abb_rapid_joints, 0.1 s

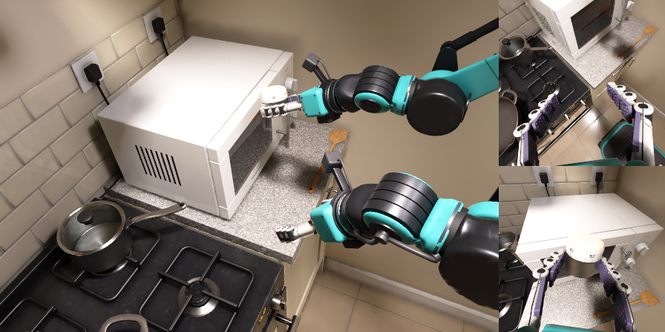R joints 2 25 134 -22 33 37, 732 -253 310, 83 -23 -50, -35 -92 -16, 61. L joints -13 11 132 15 52 155, 573 0 277, 55 -34 -76, -53 -85 0, 92. Torso joints 310. Camera 442 403 827, 36 -62 -70, -90 -44 -7
T_ROB_R: MoveAbsJ [1.8,25.2,133.7,-22.5,32.9,36.6], vmax, fine, tool0;
T_ROB_R: g_MoveTo 60.7;
T_ROB_L: MoveAbsJ [-12.8,11.2,132.3,15.3,52.3,155.5], vmax, fine, tool0;
T_ROB_L: g_MoveTo 91.8;
Set_torso [309.7];

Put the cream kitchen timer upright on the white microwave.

T_ROB_R: MoveAbsJ [0.2,29.8,135.4,-38.7,25.8,46.6], vmax, fine, tool0;
T_ROB_R: g_MoveTo 50.8;
T_ROB_L: MoveAbsJ [-12.8,11.3,132.3,15.4,52.4,155.4], vmax, fine, tool0;
